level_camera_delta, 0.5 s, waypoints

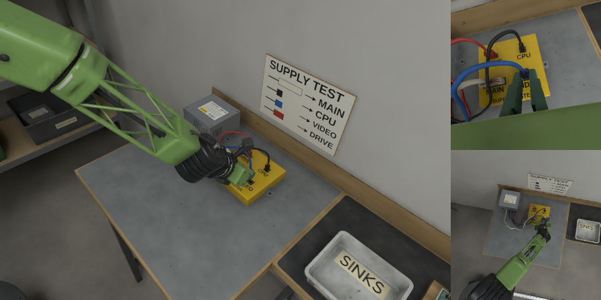R 82 648 577, 54 71 45, 68 -5 -73, 14. Base. Camera 727, 1 69 72, 100 -2 0

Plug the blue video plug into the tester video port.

R504518505506501503486 B500500500
